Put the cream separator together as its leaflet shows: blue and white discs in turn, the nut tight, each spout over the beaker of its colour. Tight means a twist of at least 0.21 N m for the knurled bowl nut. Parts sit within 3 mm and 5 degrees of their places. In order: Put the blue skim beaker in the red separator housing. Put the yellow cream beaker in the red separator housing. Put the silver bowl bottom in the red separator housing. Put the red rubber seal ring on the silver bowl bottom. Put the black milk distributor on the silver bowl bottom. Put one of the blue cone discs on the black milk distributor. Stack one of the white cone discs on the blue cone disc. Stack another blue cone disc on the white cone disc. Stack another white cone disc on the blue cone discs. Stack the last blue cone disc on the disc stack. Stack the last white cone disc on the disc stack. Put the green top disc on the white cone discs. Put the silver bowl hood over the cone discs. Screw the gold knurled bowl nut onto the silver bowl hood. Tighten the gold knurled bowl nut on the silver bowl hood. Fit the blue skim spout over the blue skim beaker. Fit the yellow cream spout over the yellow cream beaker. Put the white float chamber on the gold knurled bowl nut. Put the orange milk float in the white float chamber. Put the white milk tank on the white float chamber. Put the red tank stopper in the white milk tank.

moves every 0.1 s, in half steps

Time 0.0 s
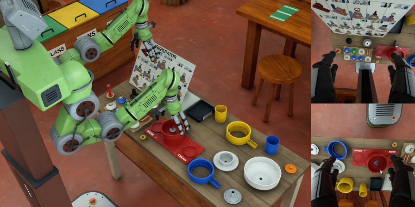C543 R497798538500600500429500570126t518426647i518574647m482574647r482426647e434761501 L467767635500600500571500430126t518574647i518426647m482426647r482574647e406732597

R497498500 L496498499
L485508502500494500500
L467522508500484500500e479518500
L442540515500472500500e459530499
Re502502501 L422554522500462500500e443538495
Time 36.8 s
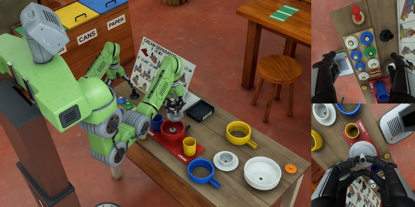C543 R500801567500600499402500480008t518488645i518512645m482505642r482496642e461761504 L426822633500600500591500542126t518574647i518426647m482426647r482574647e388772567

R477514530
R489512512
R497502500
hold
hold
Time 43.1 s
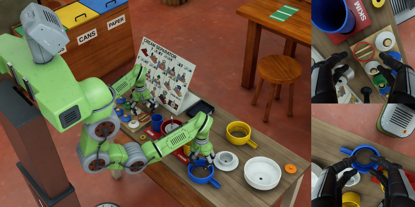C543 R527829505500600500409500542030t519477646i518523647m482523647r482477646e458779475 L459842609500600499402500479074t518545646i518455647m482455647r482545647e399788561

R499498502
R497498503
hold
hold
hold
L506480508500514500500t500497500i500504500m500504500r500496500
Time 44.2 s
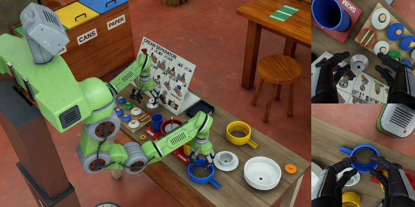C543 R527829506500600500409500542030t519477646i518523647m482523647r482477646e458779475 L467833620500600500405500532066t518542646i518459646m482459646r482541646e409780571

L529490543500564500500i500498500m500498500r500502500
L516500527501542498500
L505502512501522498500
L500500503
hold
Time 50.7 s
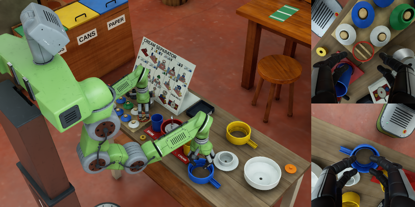C543 R527829506500600500409500542030t519477646i518523647m482523647r482477646e458779475 L462842607500600500506500600074t519545646i518455646m482455646r482545646e400785561

hold
hold
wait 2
L497514500
L497530500
L498540499502500501500
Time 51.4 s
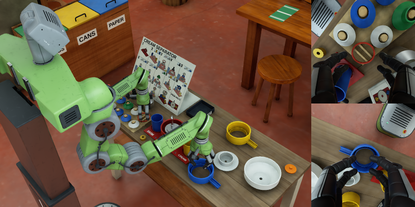C543 R527829506500600500409500542030t519477646i518523647m482523647r482477646e458779475 L462846607500600500506500600074t519545646i518455646m482455646r482545646e400786561

L498538499
L497530497
L498518499
L498508499
hold
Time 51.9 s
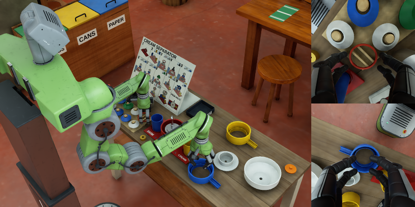C543 R527829506500600500409500542030t519477646i518523647m482523647r482477646e458779475 L462852607499600500506500600074t519545646i518455646m482455646r482545646e400787560

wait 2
Lt500497500i500503500m500503500r500497500
L497500500t500494500i500505500m500506500r500495500
Li500505500r500495500
Lt500495500i500505500m500505500r500495500
Lt500495500i500505500m500505500r500495500
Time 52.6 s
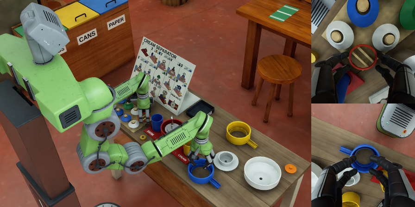C543 R527829506500600500409500542030t519477646i518523647m482523647r482477646e458779475 L461852607500600500506500600064t519539646i518459646m482461646r482540646e400787560

Lt499500500i500500501m500505500r500495500
Lt500501500m500505500r500495500
Lm500505500r500495500
Li500500499m500505500r500495500
Lm500505500r500495500
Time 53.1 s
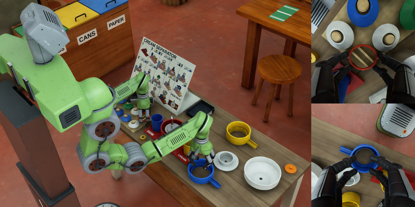C543 R527829506500600500409500542030t519477646i518523647m482523647r482477646e458779475 L461852607500600500506500600066t519540646i518458647m482468646r482533647e400787560

Lm500505500r500495500
L498496499m500500501r500495500
L498484499t500498500i500503500m500502500r500498500
L498468499t500494500i500509500m500508499r500493499
L503442497500500497500t500491499i500514499m500514497r500488497
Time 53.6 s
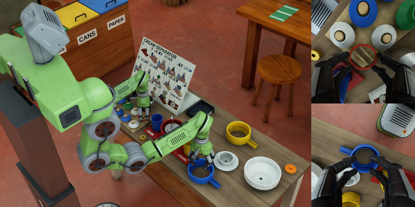C543 R527829506500600500409500542030t519477646i518523647m482523647r482477646e458779475 L461849607500600500506500600064t519539646i518459646m482469647r482530647e400787560

L507420492t500490498i500514498m500514496r500486496
L516402482500500500500t500490499m500512497
L526396470r500488497
L540396458
L550404448
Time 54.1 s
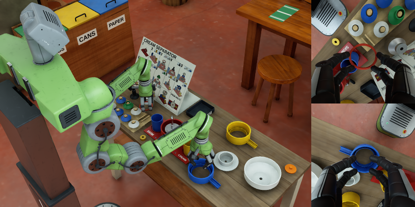C543 R527829506500600500409500542030t519477646i518523647m482523647r482477646e458779475 L468824599501600501505499600062t519539647i518461646m482471646r482528646e403781560

L559418438
L566430430
L573442423
Re502502501 L575456417e554454481
L576472415e557460478
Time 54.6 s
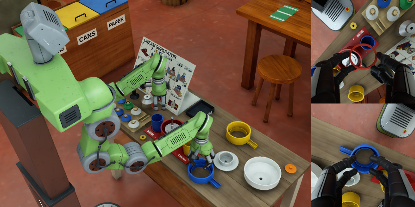C543 R527829506500600500409500542030t519477646i518523647m482523647r482477646e458779475 L486809581500600500506500600062t519538647i518460646m482471646r482528646e416770556

L575486417e555470476
L566506427
R497498500 L553522442
L529544467
L509560487
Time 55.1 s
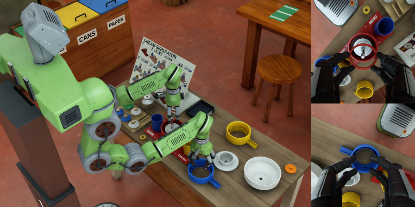C543 R528829506500600500409500542030t519477646i518523647m482523647r482477646e458779475 L500814566499600500506500600062t519538647i518460646m482471646r482527646e427767551

L498574499r500490498
L496574502
L496566502
L497548500
L497526500
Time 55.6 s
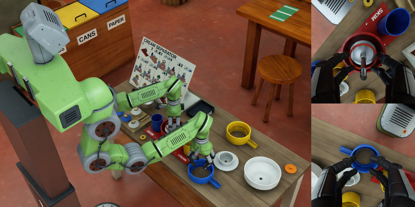C543 R527829506500600500409500542030t519477646i518523647m482523647r482477646e458779475 L500829566500600500506500600062t519538647i518460646m482472646r482527646e425774551

hold
hold
hold
hold
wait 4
L496498502
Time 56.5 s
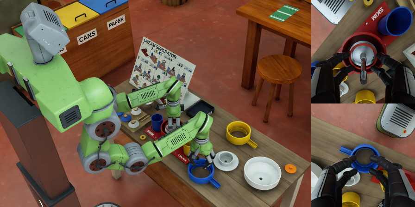C543 R527829506500600500409500542030t519477646i518523647m482523647r482477646e458779475 L500830566500600500506500600062t519538647i518460646m482472646r482527646e425774550

Lt499490498i501514498m501510498r501491498
hold
hold
L493506502499498489500
L490512502499498480500
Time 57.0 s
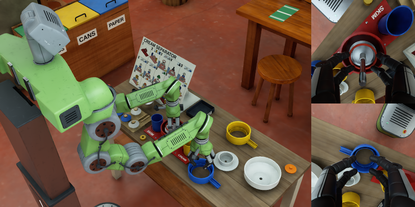C543 R527829506500600500409500542030t519477646i518523647m482523647r482477646e458779475 L500831567503600500505500600062t519538646i518460646m482471646r482527646e423775550

L489514501499500483500
L494510500
hold
L502504501
L504500501
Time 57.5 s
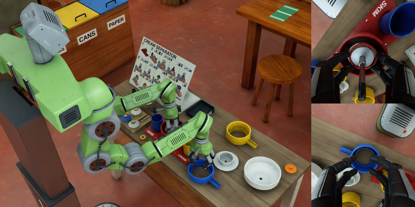C543 R527829506500600500409500542030t519477646i518523647m482523647r482477646e458779475 L500834567510599500505500600062t519538646i518460646m482472646r482527646e418779550

L504498498
hold
hold
hold
Lt500509500i500494500m500496500r500504500
Lt500510500
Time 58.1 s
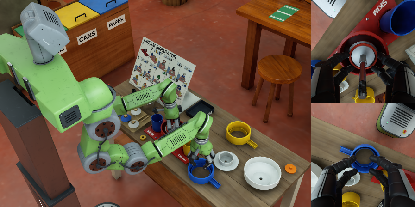C543 R527829506500600500409500542030t519477646i518523647m482523647r482477646e458779475 L500833567510599500505500600067t519542646i518459646m482470646r482529646e419779550

Lt500510500i500494500m500496500r500504500
Lt500504500i500497500m500497500r500504500
Lt500503500m500499500r500502500
Lt500501500
Lt499500500m500501500
Lt500499500
Lt500498500
L497500500i500499500
Lt500499500
Lt500501500i500500501
L497496500i500501501
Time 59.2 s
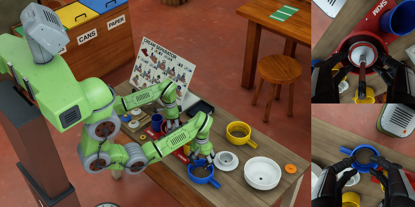C543 R527829506500600500409500542030t519477646i518523647m482523647r482477646e458779475 L500833567510599500505500600070t519543646i518456647m482468646r482532646e419779550

L498478499501500511500i500502501
L500456500501500520500i500501500
L502426501501500517500i500500499
L499412502i500499499m500499500
L493408508t500501500
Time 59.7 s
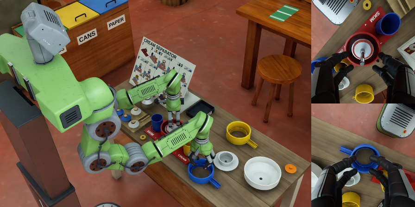C543 R528829506500600500409500542030t519477646i518523647m482523647r482477646e458779475 L500819567500600500505500600070t519543646i518457646m482468646r482532646e426771551

L483418520i500498500
L468436549i500499500
L456456575
L445478593
L440494599
